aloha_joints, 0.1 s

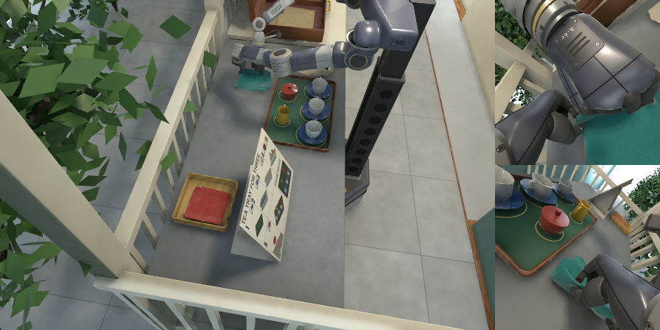R joints 30 79 -118 65 133 -51 -86, 491 -101 49, -1 -3 -100, -17 99 -3, 0, tips 15 40 123, 16 55 125, 7 45 63, -10 43 56, -22 42 51. L joints -6 71 -100 27 126 -45 -68, 599 -96 45, 5 -1 -100, -16 99 -2, 0, tips 16 -39 123, 17 -54 124, 7 -45 62, -10 -43 56, -22 -42 51. Torso joints 634. Base. Camera 309 1349 1270, 10 -56 -82, -98 -17 0
[-0.107, 1.243, -1.746, 0.478, 2.204, -0.778, -1.180, 0.00, 0.016, -0.039, 0.123, 0.017, -0.054, 0.124, 0.007, -0.045, 0.062, -0.010, -0.043, 0.056, -0.022, -0.042, 0.051, 0.532, 1.386, -2.054, 1.138, 2.323, -0.898, -1.508, 0.00, 0.015, 0.040, 0.123, 0.016, 0.055, 0.125, 0.007, 0.045, 0.063, -0.010, 0.043, 0.056, -0.022, 0.042, 0.051, 0.634, 0.000, 0.000, 0.000]

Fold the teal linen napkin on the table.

[-0.148, 1.227, -1.726, 0.421, 2.211, -0.785, -1.205, 0.01, 0.016, -0.045, 0.121, 0.018, -0.048, 0.122, 0.007, -0.045, 0.063, -0.010, -0.043, 0.055, -0.021, -0.042, 0.051, 0.545, 1.370, -2.054, 1.125, 2.316, -0.905, -1.529, 0.00, 0.016, 0.048, 0.121, 0.017, 0.048, 0.122, 0.007, 0.045, 0.063, -0.010, 0.043, 0.056, -0.021, 0.042, 0.051, 0.634, 0.000, 0.000, 0.000]
